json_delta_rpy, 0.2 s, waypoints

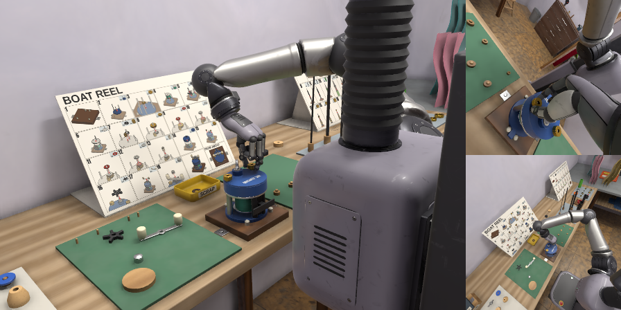R 398 -162 110, 0 0 -100, -99 -14 0, 6, tips 12 26 104, 13 52 106, 5 37 62, -8 34 55. Base. Camera -158 409 429, 69 -64 -35, -69 -72 -5

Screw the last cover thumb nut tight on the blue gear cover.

{"arm": {"position": {"x": 0.7, "y": 0.4, "z": 0.3}, "rotation": {"roll": 0.0, "pitch": 0.1, "yaw": -31.9}, "grip": 0.00, "thumb": {"thumb_x": 2.4, "thumb_y": 10.4, "thumb_z": -3.4}, "index": {"index_x": 1.8, "index_y": -9.5, "index_z": -3.4}, "middle": {"middle_x": 0.0, "middle_y": -0.1, "middle_z": -2.7}, "ring": {"ring_x": 0.0, "ring_y": 0.0, "ring_z": -2.6}}, "base": {"forward": 0.0, "left": -0.1, "turn_left": 0.0}}
